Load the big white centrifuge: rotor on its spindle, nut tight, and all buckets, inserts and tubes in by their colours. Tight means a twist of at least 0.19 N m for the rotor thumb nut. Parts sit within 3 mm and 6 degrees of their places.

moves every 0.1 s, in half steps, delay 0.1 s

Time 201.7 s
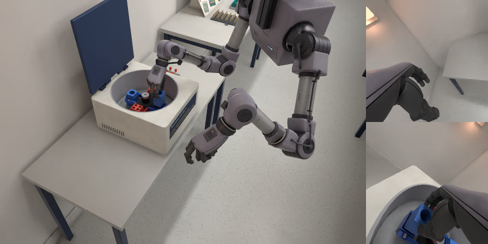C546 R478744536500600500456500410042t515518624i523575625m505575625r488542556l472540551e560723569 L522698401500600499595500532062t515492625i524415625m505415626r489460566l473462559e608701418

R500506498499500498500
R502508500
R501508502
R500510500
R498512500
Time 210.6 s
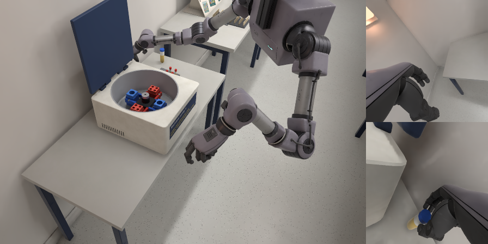C546 R429772629500600500400500494036t515520624i523571625m505571625r489540566l473538559e529703613 L522698401500600499595500532062t515492625i524415625m505415626r489460566l473462559e608701418

Rt500504500i500495500m500496500
Rt500504500i500495500m500496500
Rt500504500i500495500m500496500
Rt500499500i500499500m500495500
Rm500495500
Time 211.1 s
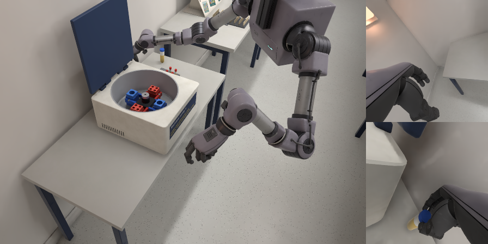C546 R429772629500600500400500494027t515523624i522565626m505565625r489540566l473538559e529703613 L522698401500600499595500532062t515492625i524415625m505415626r489460566l473462559e608701418

Rt500503500i500497500m500500499
Rt501510499i500495499m500500499r500501499l500500499
R500498500500498500500t501511498m500500499r500500497l500500497
R500484500i500495498m500497499
R502464500500500500500t501509498i499494498m500496499r500500497
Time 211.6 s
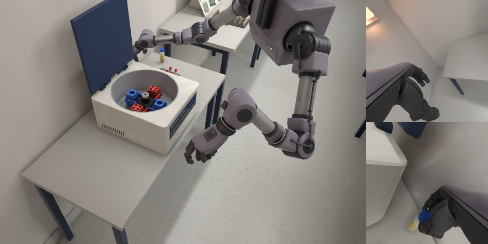C546 R429771629500600500400500493025t515525624i522565626m505565625r489540563l473538557e530703614 L522698401500600499595500532062t515492625i524415625m505415626r489460566l473462559e608701418

R506442501r500500497l500500498
R513424499t501510498i499493498l500500498
R526406496t501511497m500495498r500500497l500500498
R542398490t501512497i499492498r500501497l500501498
R554398481l500501498
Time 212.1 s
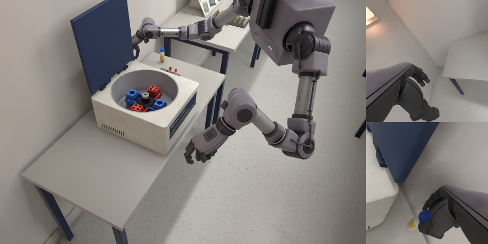C546 R435749628499600500400499493024t515525624i522564625m505564625r489540559l473538554e541704627 L522698401500600499595500532062t515492625i524415625m505415626r489460566l473462559e608701418

R563400473r500501498l500501498
R566408459r500501498l500501498
R567418447
R565422432
R559430422r500501499l500501499
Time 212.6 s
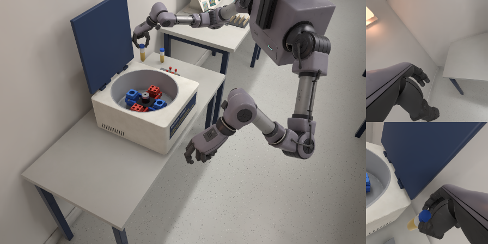C546 R453724615499600501400499493024t515525624i522564626m505564625r488542556l472539552e552696644 L522698401500600499595500532062t515492625i524415625m505415626r489460566l473462559e608701418

R549440413
R541446403
R528454392
R513462386
R495474383
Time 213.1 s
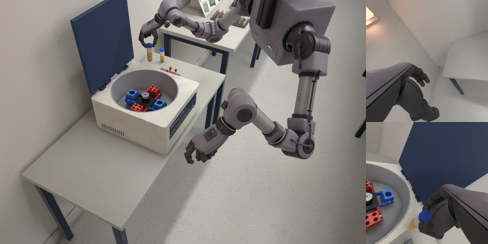C546 R462711592499600500400499494024t515525624i522564626m505564625r488543556l472540551e549709626 L522698401500600499595500532062t515492625i524415625m505415626r489460566l473462559e608701418

R481486382
R463500385500500498500
R447516393
R433538415
R426560434
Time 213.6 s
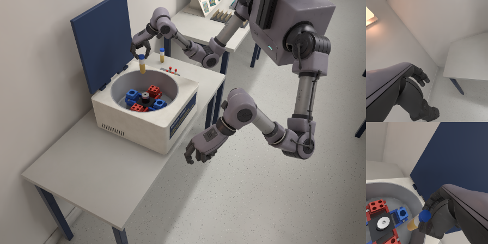C546 R451713560500600500400500494024t515525624i522564626m505564625r488543556l472540551e538713570 L522698401500600499595500532062t515492625i524415625m505415626r489460566l473462559e608701418

R438574459
R454582480
R477570492
R490552498
R496528499
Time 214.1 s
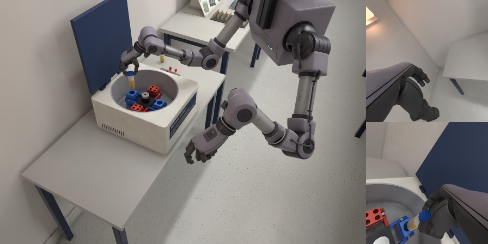C546 R441730554500600500400500494024t515525624i522564626m505564625r488543556l472540551e538712567 L522698401500600499595500532062t515492625i524415625m505415626r489460566l473462559e608701418

R498510501
hold
hold
hold
R500504500
R498506500
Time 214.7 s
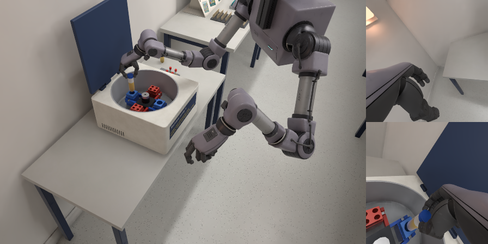C546 R440733554500600500400500494024t515525624i522564626m505564625r488543556l472540551e539713568 L522698401500600499595500532062t515492625i524415625m505415626r489460566l473462559e608701418

R498506500498500501500
R498506501
R500512502
R500516500
R500524500
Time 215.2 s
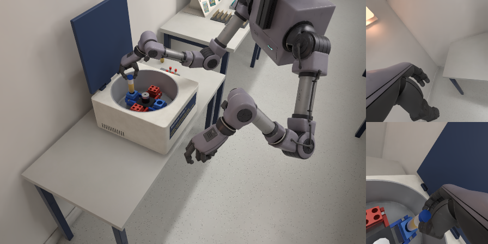C546 R440735554499600499400499494024t515525624i522564626m505564625r488543556l472540551e539714569 L522698401500600499595500532062t515492625i524415625m505415626r489460566l473462559e608701418

R500530500
R500532500
R500530500
R500530500
R500532500
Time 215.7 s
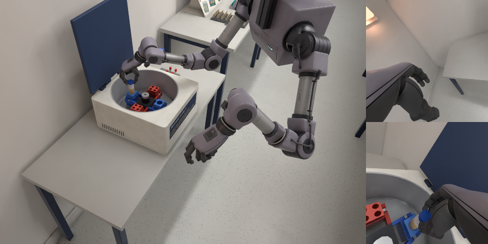C546 R440743554499600499400499494024t515525624i522564626m505564625r488543556l472540551e541715569 L522698401500600499595500532062t515492625i524415625m505415626r489460566l473462559e608701418

R500532500
R500530500
R500524500
R500516500
hold
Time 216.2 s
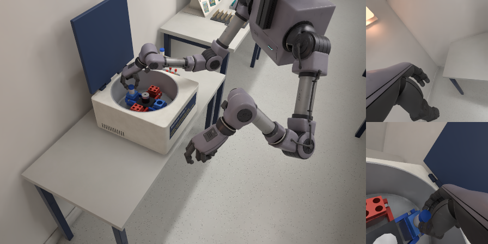C546 R440751554499600499400499494024t515525624i522564626m505564625r488543556l472540551e543716570 L522698401500600499595500532062t515492625i524415625m505415626r489460566l473462559e608701418

R500502500
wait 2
Rt500506499i500496499m500498499
Rt500501500i500499500m500499500
Rt500499500i500501500m500501500
R500500500
R502482500t500499500i500501500m500502500
R503460503500502500500i500502500
R514438518500510500500t500495500i501505500m500505500
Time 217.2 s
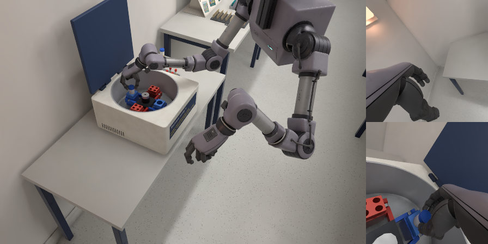C546 R440749554499600499400499494028t515522624i522566626m505566625r488543556l472540551e543716570 L522698401500600499595500532062t515492625i524415625m505415626r489460566l473462559e608701418

R529426540500518500500t500492500i501511500m500510500r500498505l500499504
R544438569500526498500t500492500i501511500m500511500r500499505l501497505
R552458594500532498500r500499505l501498506
R554474611500536498500t500499500r500499506l500499505
R551486616500538498500
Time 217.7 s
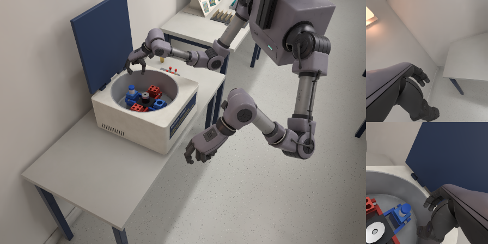C546 R450733571499600499401499516048t515514624i523578626m505577625r488541561l473538556e548720582 L522698401500600499595500532062t515492625i524415625m505415626r489460566l473462559e608701418

R542494618500540498500r500499504l500500502
R537500621500542498500
R533504622500542498500
R531508621502544499500
R527512620502544499500
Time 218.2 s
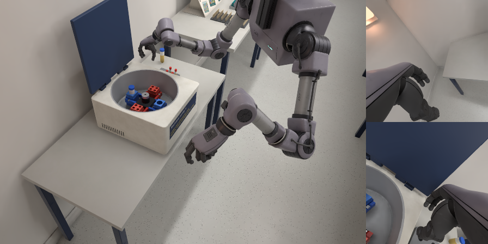C546 R460732601499600499413500549048t515515624i523578626m505578625r489540566l473538559e554719607 L522698401500600499595500532062t515492625i524415625m505415626r489460566l473462559e608701418

R524516622500546498500
R521518619500544498500
R519522620500544498500
R519526620500544500500
R518528616502542500500
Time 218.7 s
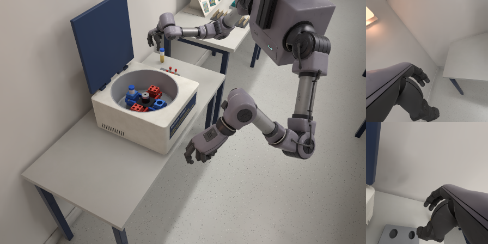C546 R467737634500600499441501581048t515515624i523578626m505578625r489540566l473538559e559706637 L522698401500600499595500532062t515492625i524415625m505415626r489460566l473462559e608701418

R516532614502540500500
R516538614500538500500
R518548614500536500500
R518556608502534500500
R515566585502530500500
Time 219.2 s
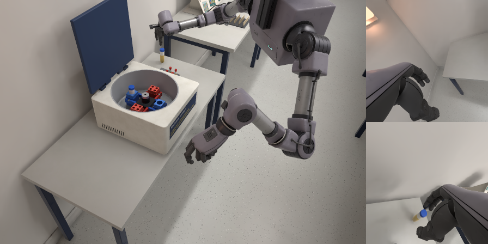C546 R472749669500600499478501598048t515515624i523578626m505578625r489540566l473538559e560694650 L522698401500600499595500532062t515492625i524415625m505415626r489460566l473462559e608701418

R513574563502524500500
R508566533502514500500
R503552511500508498500
R499528498
R497510497502500500500
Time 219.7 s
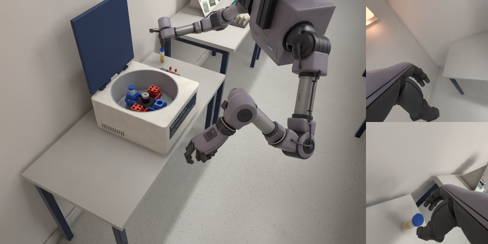C546 R474765682501600499495501600048t515515624i523578626m505578625r489540566l473538559e556701641 L522698401500600499595500532062t515492625i524415625m505415626r489460566l473462559e608701418

hold
hold
hold
hold
hold
R500510500t500504500i500496499m500497500
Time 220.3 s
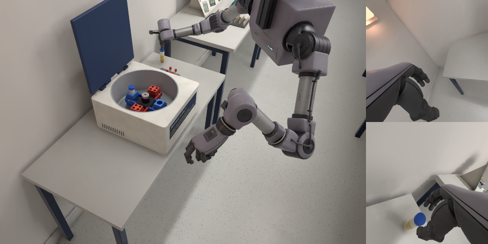C546 R474765681500600500494500600048t515515624i523578626m505578625r489540566l473538559e556701641 L522698401500600499595500532062t515492625i524415625m505415626r489460566l473462559e608701418

R498518500t500505500i499494499m500496500
R498524500500498502500t500505500m500496500
R500526500t500504500i500496500m500496500
R502520500500500500500t500504500i500496500m500496500
R500514500t500504500m500496500
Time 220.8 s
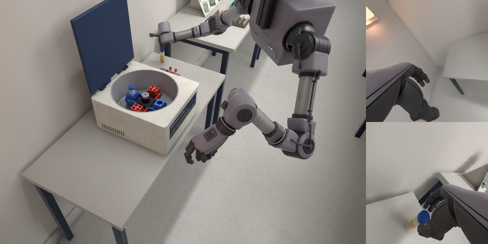C546 R474771681500600500494500600037t515520624i523572625m505573625r489540566l473538559e555703638 L522698401500600499595500532062t515492625i524415625m505415626r489460566l473462559e608701418

Rt500504500i500496500m500496500
Rt500504500m500496500
Rt500504500i500497500m500496500
Rt500504500i500497500m500496500
Rt500499500i500496500m500496500
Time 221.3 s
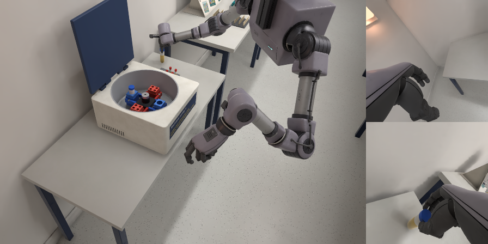C546 R474772681500600500494500600027t515525625i522567625m505567625r489540566l473538559e554704637 L522698401500600499595500532062t515492625i524415625m505415626r489460566l473462559e608701418

Rt500504499i500499500m500499500
R500498500t501509498i500498500m500498499r500500498l500500499
R500482500500498500500t502516496i500497499m500497498r500500497l500500497
R500460498500494500500t501514497m500495498
R500432494500484500500i499493498m500493498r500500497
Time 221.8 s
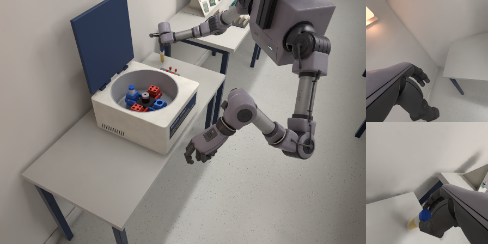C546 R474768681500600500492500600024t515528624i522568625m505567625r489540563l473538557e556702640 L522698401500600499595500532062t515492625i524415625m505415626r489460566l473462559e608701418

R500412484500472500500r500500497l500500498
R498398460503462497500l500500498
R496396437506458491500r500500497l500500498
R493404414510458486500l500501498
R491416399512456485500r500501497l500501498
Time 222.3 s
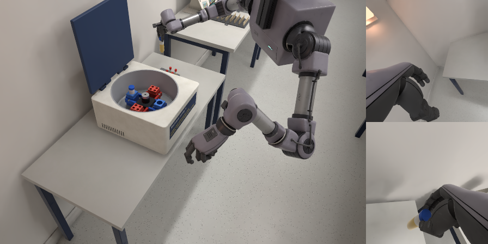C546 R474744671503600505463496593024t515527624i522567625m505566625r489540559l473538554e563686656 L522698401500600499595500532062t515492625i524415625m505415626r489460566l473462559e608701418

R494426387511450488500
R498436386506446491500m500493497l500501498
R503444385502442490500r500501499
R504450379498436491500
R505458377493432494500
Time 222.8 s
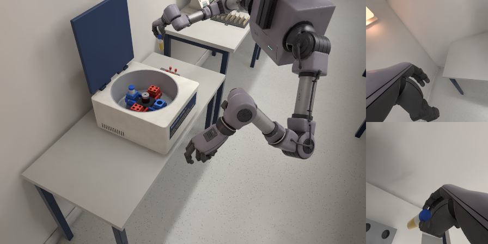C546 R473726641507598516422496563024t515527624i522567625m505566625r488541557l472539551e562684657 L522698401500600499595500532062t515492625i524415625m505415626r489460566l473462559e608701418

R506464380489430495500r500502499l500501499
R506470382487428495500
R505474384485426496500
R507480386482426499500
R506484394481430501500
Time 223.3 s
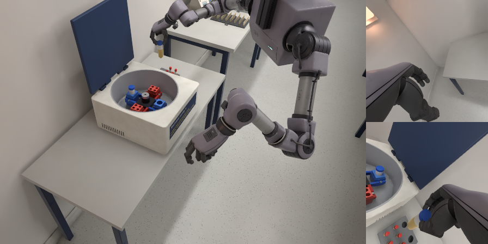C546 R476717605502600508400502493024t515527624i522567625m505566625r488543556l472540550e561682658 L522698401500600499595500532062t515492625i524415625m505415626r489460566l473462559e608701418

R505490400485438500500
R503494402489444501500
R502496397494446500500
R502498397498446500500
R501504383498444500500
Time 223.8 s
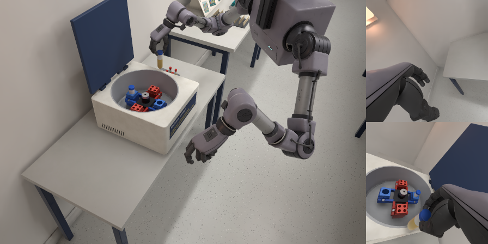C546 R477715578500600500418500442024t515527624i522567625m505566625r488543556l472540550e555710628 L522698401500600499595500532062t515492625i524415625m505415626r489460566l473462559e608701418

R502510372500442500500
R503520369500442500500
R503528375500446500500
R504542389500452500500
R504556406500458500500
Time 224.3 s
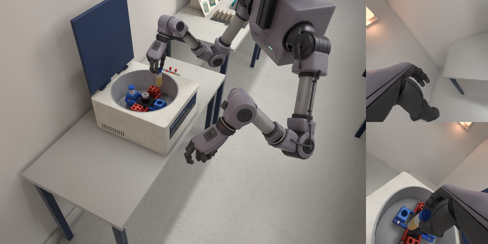C546 R477721547500600500454500411024t515527624i522566625m505566625r488543556l472540550e549720585 L522698401500600499595500532062t515492625i524415625m505415626r489460566l473462559e608701418

R503556441500472500500
R502548476500484500500
R499530496
R500510500
hold
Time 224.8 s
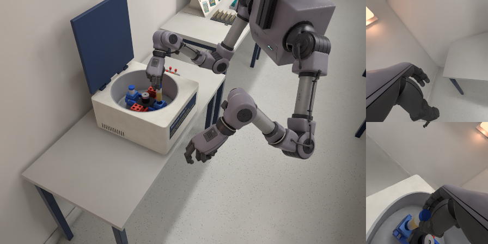C546 R478732536501600500472500404024t515527624i522566625m505566625r488543556l472540550e552720570 L522698401500600499595500532062t515492625i524415625m505415626r489460566l473462559e608701418

hold
R500500502
hold
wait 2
R500502500
R500506498
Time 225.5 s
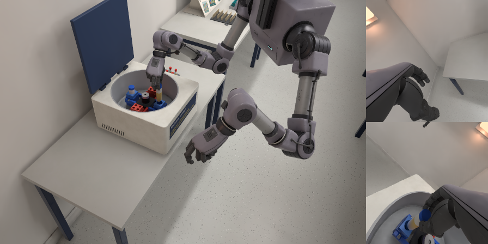C546 R478733536501600500471500404024t515527624i522566625m505566625r488543556l472540550e552720570 L522698401500600499595500532062t515492625i524415625m505415626r489460566l473462559e608701418

R502508499498500500500
R502506499
R500510500
R500516500
R500524500
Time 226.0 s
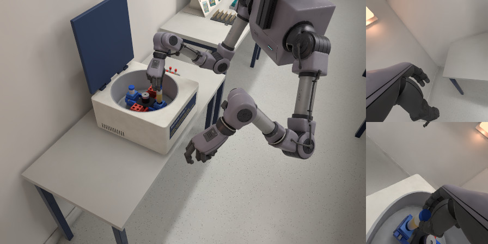C546 R478735536501600499471500404024t515527624i522566625m505566625r488543556l472540550e553721571 L522698401500600499595500532062t515492625i524415625m505415626r489460566l473462559e608701418

R500530500
R500532500
R500530500
R500530500
R500532500
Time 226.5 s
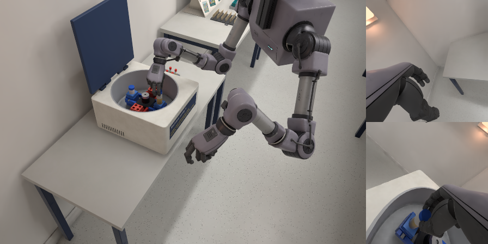C546 R478743536501600499471500404024t515527624i522566625m505566625r488543556l472540550e556722572 L522698401500600499595500532062t515492625i524415625m505415626r489460566l473462559e608701418

R500532498
R501530496
R500522498
R500516500
hold
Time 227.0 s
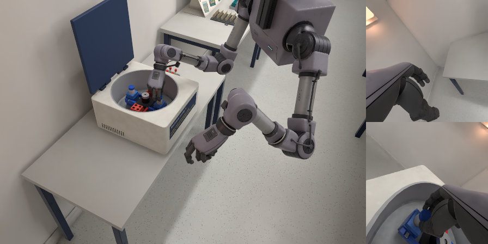C546 R478751535501600499471500404024t515527624i522566625m505566625r488543556l472540550e558723572 L522698401500600499595500532062t515492625i524415625m505415626r489460566l473462559e608701418

hold
hold
R500500500
hold
hold
hold
R500500500
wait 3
R500502500t501509498i500496499m500496499
R502504499500498500500t500503500i500499500m500499500
R502504499t500499500i500501500m500501500
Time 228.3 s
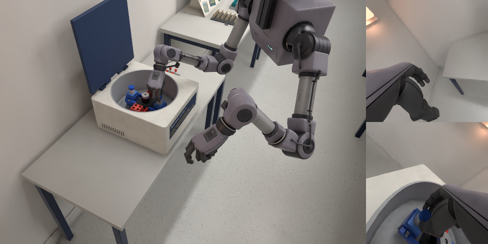C546 R478751535501600499471499404024t515527624i522566625m505566625r488543556l472540550e558723573 L522698401500600499595500532062t515492625i524415625m505415626r489460566l473462559e608701418

R502502500
R502486500t500499500i500501500m500501500
R501466504i500501500m500501500
R499448527t500497500i500503500m500504500
R501442554t500493500i501507500m500507500r500498503l500499503
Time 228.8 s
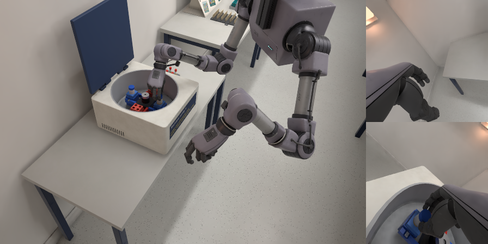C546 R479748536501600499472499404028t514525625i522568625m505567625r488543556l472540550e557722572 L522698401500600499595500532062t515492625i524415625m505415626r489460566l473462559e608701418

R505452578500502500500r500497506l501498505
R505468586t500496500m500504500r500497506l501498506
R505480569500500500500m500502500r500498506l500499505
R503488546r500500505l500499504
R502496523
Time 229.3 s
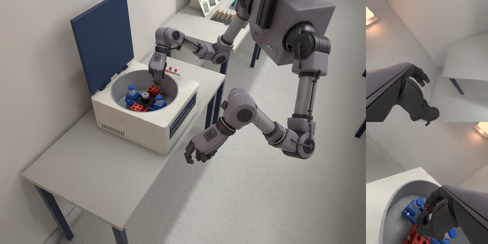C546 R479736555500600500471500404042t514518625i523575625m505575625r489540563l473538557e554721600 L522698401500600500595500532062t515492625i524415625m505415626r489460566l473462559e608701418

Rt501500500r500500502
Rl500500501
hold
hold
Rt500497500i501505501m500496498
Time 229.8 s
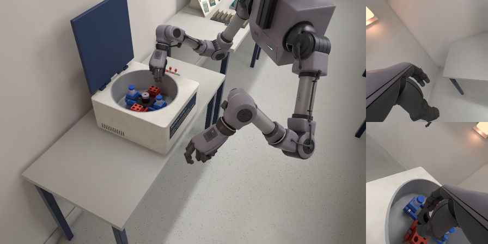C546 R480736557500600499471499404042t515518625i523575625m505575625r489540566l473537559e554721601 L522698401500600499595500532062t515492625i524415625m505415626r489460566l473462559e608701418

Rt499488501i501514502m500483488
Rt500477500i502523501m500470468
Rt500474498i502523498m500474458
Rt501480497i502516497m500486466
Rt500490498m500497483
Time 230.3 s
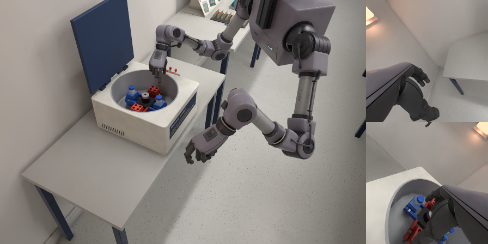C546 R480736557500600499471499404063t515494624i525600626m505544588r489540566l473537560e554721601 L522698401500600499595500532062t515492625i524415625m505415626r489460566l473462559e608701418

Rm500498493
Rt500499500m500500495
hold
hold
R500488516500506500500t500502500i499494501
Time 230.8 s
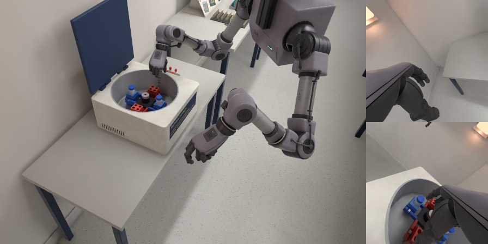C546 R480736557500600499471499404071t515488623i526605624m505543574r489540566l473537560e554721601 L522698401500600499595500532062t515492625i524415625m505415626r489460566l473462559e608701418

R500478539502516500500t500505501i499491501
R504482573502530500500t500508501i499488501
R506494597500544500500t500510501i499489500
R508508615500556498500t500511500i499489500
R507522619500564500500t500511500i499489500
